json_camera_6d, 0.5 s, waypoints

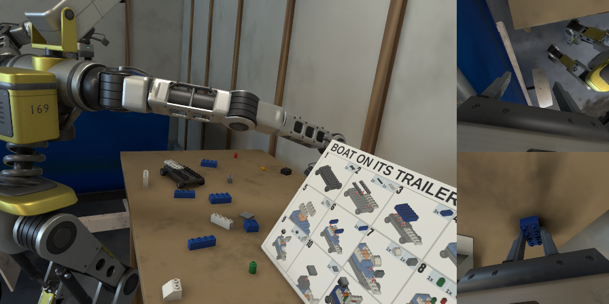R 329 182 921, 20 97 11, 49 -20 85, 30. L -543 -279 1199, -8 96 27, -3 27 -96, 86. Base. Camera 419, 9 -96 -27
{"right": {"position": [0.329, 0.182, 0.921], "rotation": [-0.846, 0.114, 0.521, 0.495, -0.200, 0.846], "gripper": 0.030}, "left": {"position": [-0.543, -0.279, 1.199], "rotation": [0.996, 0.089, -0.007, -0.031, 0.272, -0.962], "gripper": 0.086}, "base": [0.000, 0.000, 0.000]}

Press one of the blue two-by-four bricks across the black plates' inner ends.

{"right": {"position": [0.296, 0.143, 0.926], "rotation": [-0.767, 0.083, 0.636, 0.619, -0.164, 0.768], "gripper": 0.000}, "left": {"position": [-0.543, -0.279, 1.199], "rotation": [0.996, 0.089, -0.007, -0.031, 0.272, -0.962], "gripper": 0.086}, "base": [0.000, 0.000, 0.000]}
